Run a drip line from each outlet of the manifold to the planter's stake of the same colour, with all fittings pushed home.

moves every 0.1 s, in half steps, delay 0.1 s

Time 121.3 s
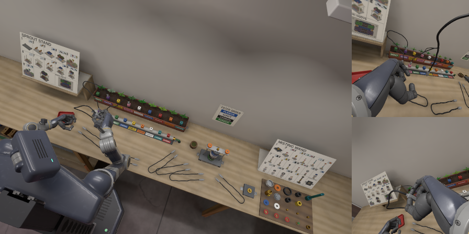C558 R433760396422539549553499585000t518536605i519557608m507545563r490544556l478542551e470818352 L389818407584554490488500401012t518472607i517434607m506457574r490460566l479461559e359838327

hold
hold
hold
hold
Rt503518490 L512504502499502496500t499504500i499496500
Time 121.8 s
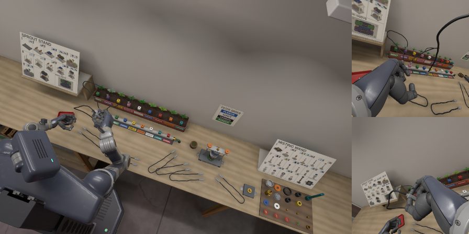C558 R433760396422539549553499585000t518536605i519557608m507545563r490544556l478542551e470818352 L389818407584554490488500401012t518472607i517434607m506457574r490460566l479461559e359838327

Rt503517492i504481486 L527512507499506492500
Rt503516492i504482486 L547522512500510486500
Ri504483487 L563530521499512482500i500499500
Rt502515493 L574540527500512478500
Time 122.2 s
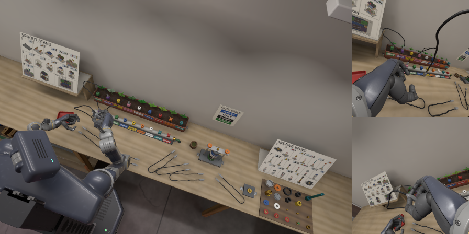C558 R433760396422539549553499585001t518535606i519557608m507545563r490544556l478542551e470818352 L395820409587548486484500401017t517476607i517430608m506457574r490460566l479461559e359837326

Ri504484488 L580544530502514476500
L587538527502512476500
Rt502514493 L588528522502508480500
L570516508502504488500
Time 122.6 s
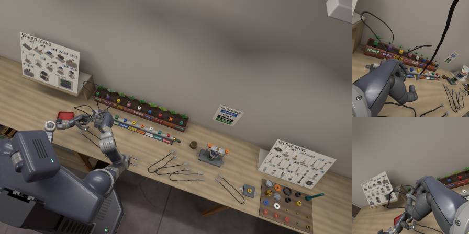C558 R433760396422539549553499585001t518535606i518557607m507545563r490544556l478542551e470818352 L413829415592532476474504404017t517476607i517430608m506457574r490460566l479461559e356838328

L547504500501502494500
L525498498
hold
hold
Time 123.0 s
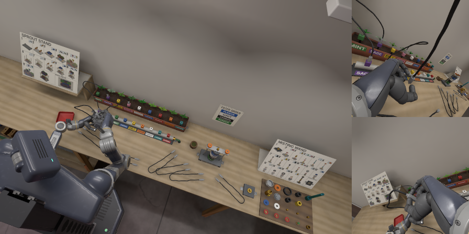C558 R433760396422539549553499585001t519535606i519557607m507545563r490544556l478542551e470818352 L424831416593527474471506404017t517476607i517430608m506457574r490460566l479461559e354838331

L498498498
hold
hold
L498498498
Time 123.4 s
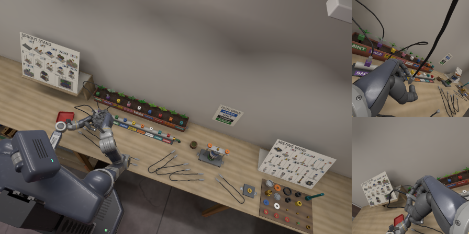C558 R433760396422539549553499585001t519535606i519557607m507545563r490544556l478542551e470818352 L424830416593527474472506404017t517476607i517430608m506457574r490460566l479461559e354838331

hold
hold
hold
hold
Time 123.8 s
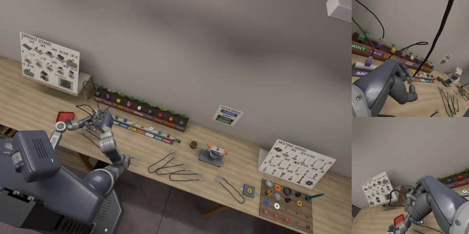C558 R433760396422539549553499585001t519535606i519557607m507545563r490544556l478542551e470818352 L424830416593527474472506404017t517476607i517430608m506457574r490460566l479461559e354838330

Rt501514494
hold
hold
hold
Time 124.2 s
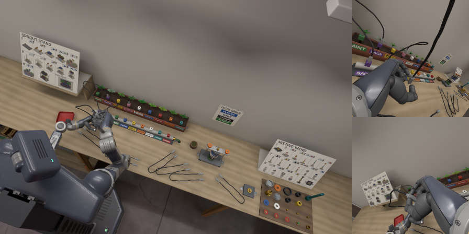C558 R433760396422539549553499585001t519535606i519557607m507545563r490544556l478542551e470818352 L424830416593527474472506404017t517476607i517430608m506457574r490460566l479461559e354838330

hold
L510502500500500502500t500497500i500502500
L520504502499500504500t501495500i501505500
L516502501
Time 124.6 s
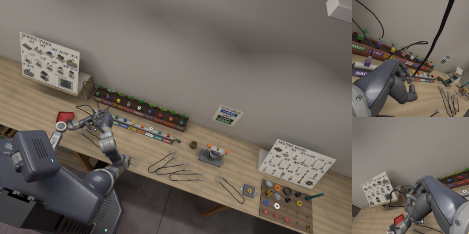C558 R433760396422539549553499585001t519535606i519557607m507545563r490544556l478542551e470818352 L426831417592528474471505404015t517474607i517431608m506457574r490460566l479461559e353838331

Li501505500
Li500505500
Lt500499500i500505500
Lt500498500i500505500
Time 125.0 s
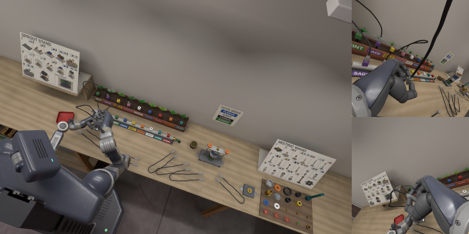C558 R433760396422539549553499585001t519535606i519557607m507545563r490544556l478542551e470818352 L427831417592528474471505404008t518471607i518438608m506457574r490460566l479461559e353838332

Lt500497500i501505500
Lt500496500i501505500
Lt500496500i501505500
Lt501495497i501505497m500500499r500500499
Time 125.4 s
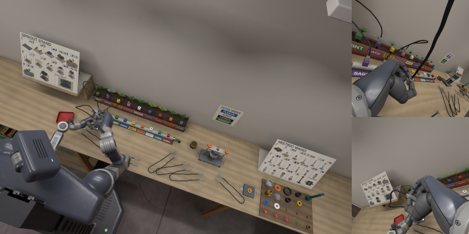C558 R433760396422539549553499585001t519535606i519557607m507545563r490544556l478542551e470818352 L427831417592528474471505404003t517468607i519443609m506457574r490460566l479461559e353838332

Lt501489493i502510492m500500497r500500497l500500498
Lt502484490i503515489
Lm500500497r500500497l501500497
R502506498502498502500 L498490498498500500500t502484491i503517490m500500497r500500497
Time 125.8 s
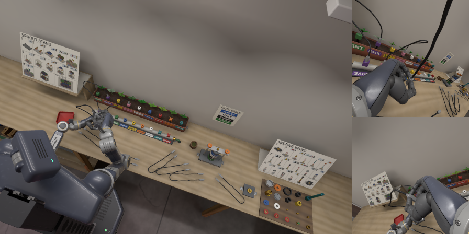C558 R433760396422539549553499585001t519535606i519557607m507545563r490544556l478542551e470818352 L427831417592528474471505404001t518466605i519443607m506457571r490460563l479461557e353838332

R504518503503496505500 L498478498t501485492m500500497r500500497l501499498
R507538507507494505500 L498456498500500502500m500500497r500500497l500500498
R512560510513490508500 L496432497
R518574513514492511500 L492414497499498504500m500500497r500500497l500500498
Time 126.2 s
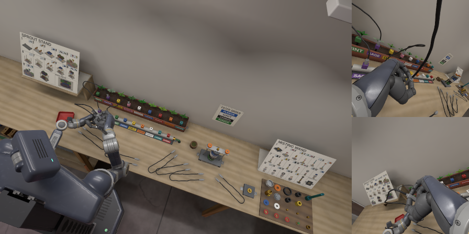C558 R434767398419535547549498587001t519535606i519557607m507545563r490544556l478542551e469825343 L427824417592529474471504404001t517466606i519443608m506456567r491460560l479461554e352838333

R520580516514494513500 L491408494499498508500
R518582515514496513500 L489408492498498510500t502485492m500500497r499499498l500499498
R516582515514500515500 L487412492498496510500
R513584517514502515500 L489414492498494510500
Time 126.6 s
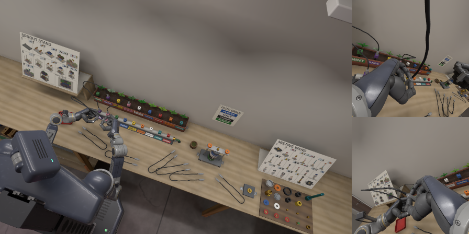C558 R439786402414520546546493589001t519535606i519557607m507545563r490544556l478542551e458838305 L424802416590535476474501403001t517466606i519443608m506456564r490459557l479460552e347836347

R509590518511506516500 L492416490498494512500i503517489m500499499r500499499l500499499
R503592517511512518500 L492416488498492512500e470462592
R495592515511514518500 L492414486498490512500
R491586515507516517500 L495414485500486512500r500498499
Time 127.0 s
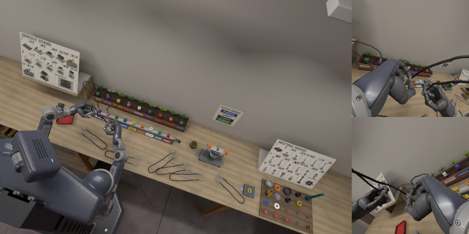C558 R439806407416505553553492584001t519535606i519557607m507545563r490544556l478542551e452836286 L422784414588544481480497402001t517466606i519443608m506455563r490459556l478459551e341828367

R491578515503516517500 L499412484502484513500
R494566511503516515500 L501416484502484513500
R496554510502516514500 L500422486500486510500
R497542506500512512500 L500438488501488508500
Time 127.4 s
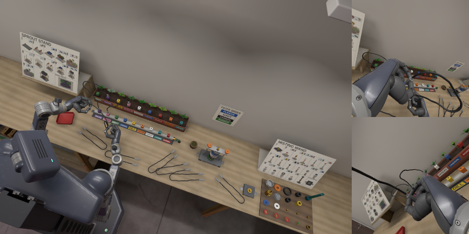C558 R438821410423494563564498577001t519535606i519557607m507545563r490544556l478542551e451835281 L421766412585552492493497400001t517466606i520443608m506455563r490457556l478459551e342810389

R498528502499508508500t500514494 L499458492501492504500e503442541
R498514500 L499476494502496502500
R500502500500502500500
hold
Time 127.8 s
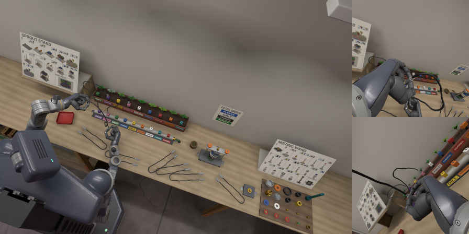C558 R438825411426491566566500575001t518535606i519557607m507545563r490544556l478542551e450834280 L421760411584554496497498400001t517466606i520443608m506455563r490457556l478459551e342802395

R500498498
hold
Lt504485493i503517488l500499500
Rt501512495i503487491
Rt500504498i501494497
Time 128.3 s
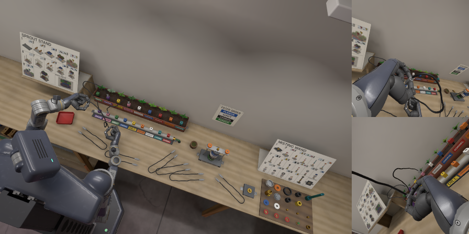C558 R438825411426491566567500575001t518535606i518557607m507545563r490544556l478542551e450834280 L421761411584554496497498400001t517466606i519443608m506455563r490457556l478458551e342801395

Rt500499500i500501500
Rt500498500i500502500
Rt500497501i500503500
Rt500496500i499503500
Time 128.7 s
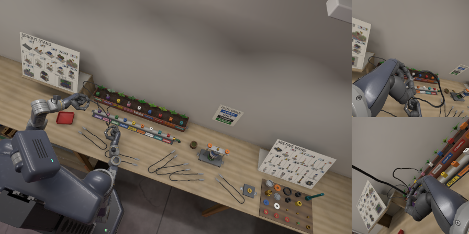C558 R438825411426492566567500575004t518533606i518559608m507545563r490544556l478542551e450834280 L421761411584554496497498400001t518466606i518444608m506455563r490457556l478458551e342801395

Rt500495500i499506499m500499505r500500503l500500502
Rt500497500i499505500m500499506r500498506l500499504
Rt500499500m500500506r500499503l501497504
Rm500500506r500498505l501498505
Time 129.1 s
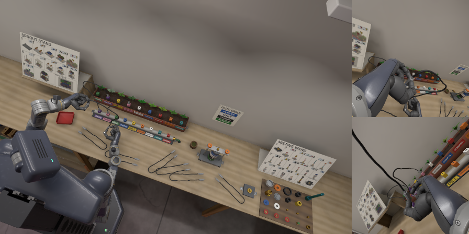C558 R438825411426492566567500575012t517528607i517565608m507544568r490542560l478541554e450834280 L421761411584554496497498400001t519466606i518444608m506455563r490457556l478458551e342801395

Rm500500505l500500503
Rr500498503l500500503
R501500496m500500502r500500502
R505502495r500500502
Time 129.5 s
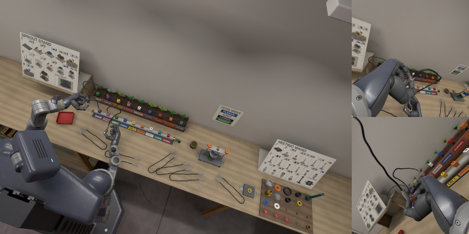C558 R438825411426492566567500575012t518528606i517566608m507544573r490540564l478540558e450834280 L421761411584554496497498400001t519466606i518444608m506455563r490457556l478458551e342801395

R508506491l501500501
R515516484
R522522478
R527524474
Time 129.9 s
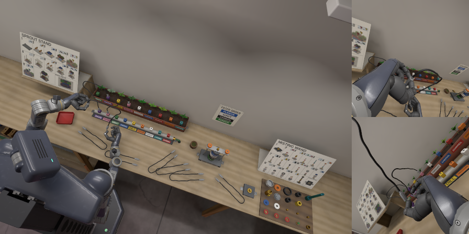C558 R440827409426492566567500575012t518528606i517566608m507544574r490540566l479539559e448834279 L421761411584554496497498400001t519466606i518444608m506455563r490457556l478458551e342801395

R525524476
R515514486
R505504495
hold
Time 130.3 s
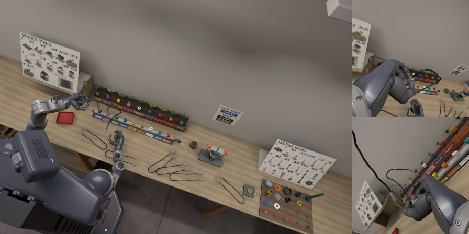C558 R445832405426491566567500574012t518528606i517566608m507544574r490540566l479539560e446833277 L421761411584554496497498400001t519466606i518444608m506455563r490457556l478458551e342801395

Lt501485493
hold
hold
hold
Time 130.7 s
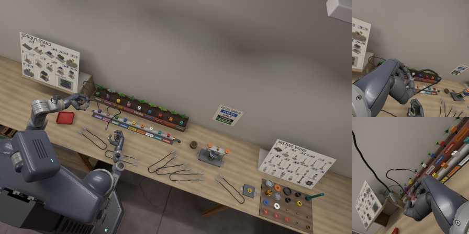C558 R445832405426491566567500575012t518528606i517566608m507544574r490540566l479539560e446833277 L421761411584554496497498400001t519466606i518444608m506455563r490457556l478458551e342801395

hold
hold
hold
hold
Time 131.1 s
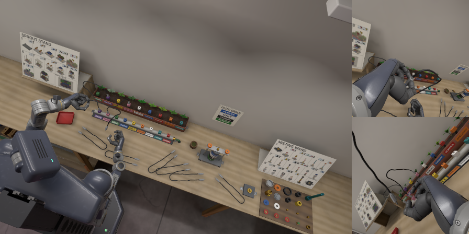C558 R445832405426491566567500575012t518528606i517566608m507544574r490540566l479539560e446833277 L421761411584554496497498400001t519466606i518444608m506455563r490457556l478458551e342801395

hold
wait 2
R500498498500498500500t499496500i499504500
R500496500496494497500 Lt501485493i504517487
R498494502491490494500
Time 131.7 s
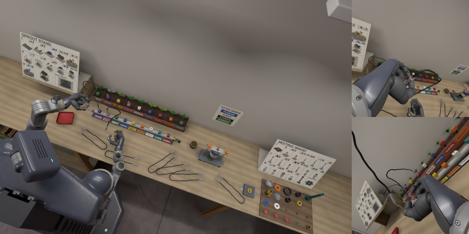C558 R445832405424493565565501576016t517525606i517569608m507544574r490540566l479539560e447833277 L421761411584554496497498400001t519466606i518444608m506455563r490457556l478458551e342801395

R496492501487486494500i500501500
R495490503485484493500
R495490503483484493500
R495490503477482492500
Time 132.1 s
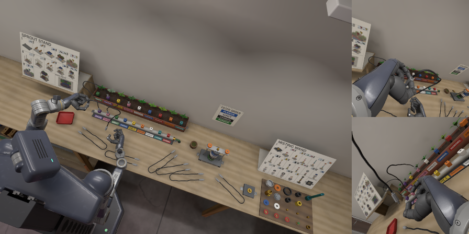C558 R444830405418502557557505582018t517524606i517570608m507544574r490540566l479539560e449834279 L421761411584554496497498400001t519466606i519444608m506455563r490457556l478458551e342801395

R495488505473482491500
R493486505471484493500
R491484503469486492500
R489482502469488492500
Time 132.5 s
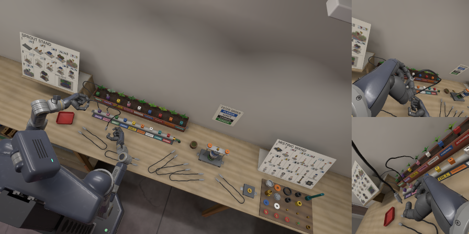C558 R442828406412517544547520586018t517524606i517570608m507544574r490540566l479539560e452836287 L421761411584554496497498400001t519466606i519444608m506455563r490457556l478458551e342801395

R487480502468492494500
R481480503470496495500
R479480504475498494500
R481482505483500495500
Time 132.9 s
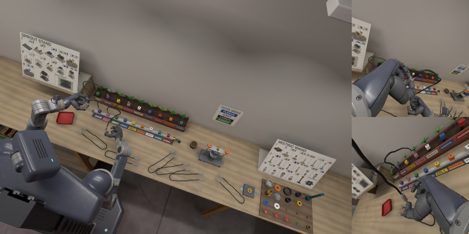C558 R439825407411531534544537582018t517524606i517570608m507544574r490540566l479539560e456838299 L421761411584554496497498400001t519466606i519444608m506455563r490457556l478458551e342801395

R485488503
R491494503498500500500
hold
hold
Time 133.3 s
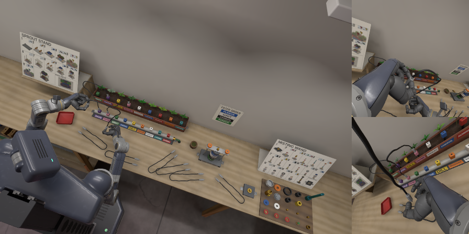C558 R436823408412534533545541579018t517524606i517570608m507544574r490540566l479539560e457838304 L421761411584554496497498400001t519466606i519444608m506455563r490457556l478458551e342801395

hold
R492500501496498497500t501505500i501495500
R487500506493498495500
R489500504i501495500
Rt500502500i500495500
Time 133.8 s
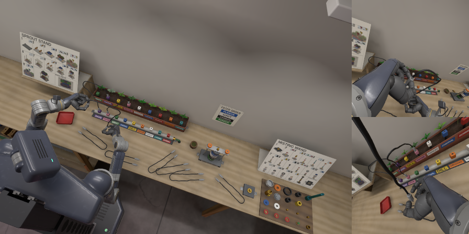C558 R435823409412537531545543578012t517527607i518566608m507544574r490540566l479539560e458838307 L421760411584554496497498400001t519466606i519444608m506455563r490457556l478458551e342801395

Ri500495500
Rt500502500i500495500
Rt500503500i501495500 Lt500485493i504517486
Rt500504500i501495500
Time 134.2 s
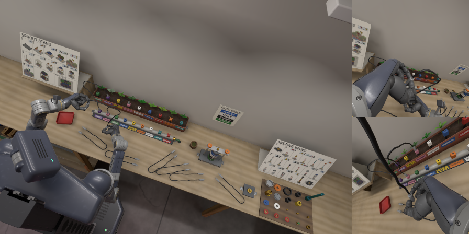C558 R434823409412537531545543578007t517530607i518560608m507544574r490540566l479539560e458838307 L421761411584554496497498400001t519466606i519444608m506455563r490457556l478458551e342801395

Rt500504500i501494500
Rt501505497i501494496m500500499r500500499l500500499
Rt502511493i502489492m500500497r500500497l500500497
Rt502516490i503485489
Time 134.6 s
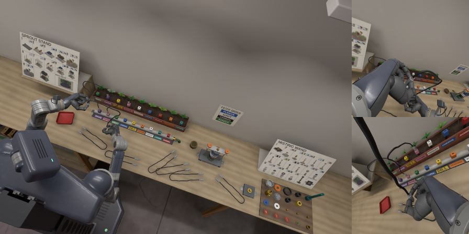C558 R434823409412537531545543578003t518532607i519556608m507544574r490540565l479539559e458838307 L421761411584554496497498400002t518466606i519444608m506455563r490457556l478458551e342801395

Ri503486490m500500497r500500497l501500497
Rt501516492i503483490m500500497r500500497
Rm500500497l501501498
Ri503483489m500500497r500500497l500500498
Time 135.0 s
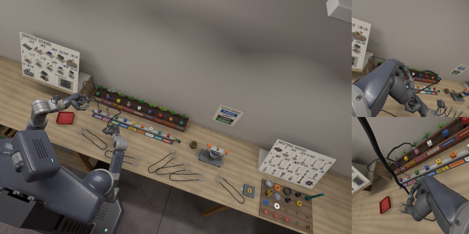C558 R434823409412537531545543578001t518534605i519557608m507544570r490540562l479539556e458838307 L421761411584554496497498400002t518466606i519444608m506455563r490457556l478458551e342801395

hold
Rm500500497r500501497l500500498
hold
Rm500500497r500501498l500501498
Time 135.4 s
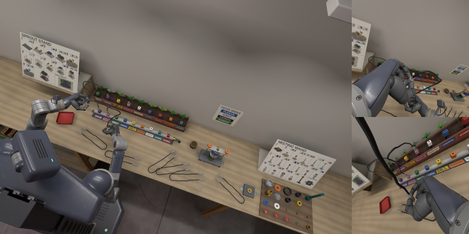C558 R434823409412537531545543578001t517534606i519556608m507544567r490540559l479540553e458838307 L421761411584554496497498400002t518466606i519444608m506455563r490457556l478458551e342801395

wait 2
Rt503516492m500501499r500501499l500501499
R502500500 L502502498502500498500
R506500503500502498500 L506510501507502495500
R513502508501508496500 L511522504514504490500
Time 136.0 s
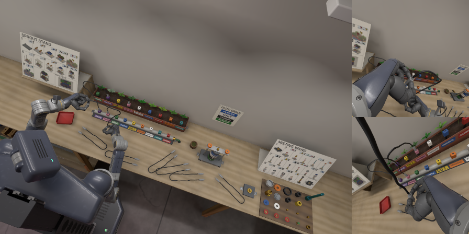C558 R435823409412537531546543578002t518534606i519556608m507545563r490542556l478541551e458838308 L422761411584553497497499400002t518466606i519444608m506455563r490457556l478458551e342804394

R522504516503512496500 L519536507521506485500
R528506523503516494500 L529550507527508483500
R539508531503522492500 L535560506530508481500
R544510536505522493500 L542564505530506481500
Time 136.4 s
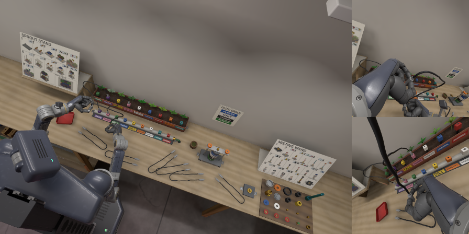C558 R440825414418540540555540573002t518534606i519556608m507545563r490542556l478542551e458838309 L427770413590544500492517402002t517466606i519444608m506455563r490457556l478458551e343824374

R548512541505522493500 L546568504529504483500
R549512543506522491500 L550570505527504484500
R549512545506522491500 L552574505525502484500
R549510545505520493500 L554576505523500486500
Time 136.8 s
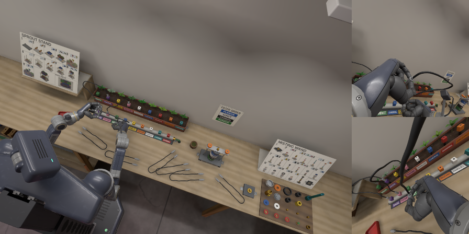C558 R450827423427543553567534566002t518534606i519556608m507545563r490542556l478542551e458837311 L436783415594534504491535407002t517466606i519444608m506455563r490457556l478458551e347834353

R551508546505518493500 L554576505521498487500
R553508546506518491500 L555574510518496489500
R553506546506516491500 L553574511516492491500
R553502544506516491500 L552576515514490492500
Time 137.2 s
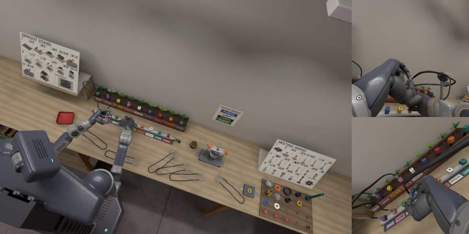C558 R463830435439545565579526556002t518534606i519556608m507545563r490542556l478542551e460836318 L451802417597523510497551414002t517466606i519444608m506455563r490457556l478458551e349837341

R553500544508514491500 L549576521509486494500
R552498542506512491500 L546574524505484495500
R554496540506512491500 L543572530499480496500
R556494538505512493500 L534566538493474495500
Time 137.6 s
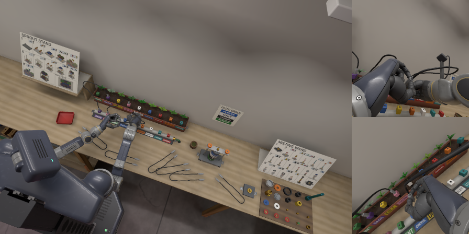C558 R475830446449545573585518549002t518534606i519556608m507545563r490542556l478542551e462834326 L462819423596518521508556417002t517466606i519444608m506455563r490457556l478458551e353836348

R556494538506510491500 L523560543485470495500
R554492538504508489500 L512550545479468494500
R555492534504508489500 L504540545474468495500
R555494532504508489500 L497532542470468495500
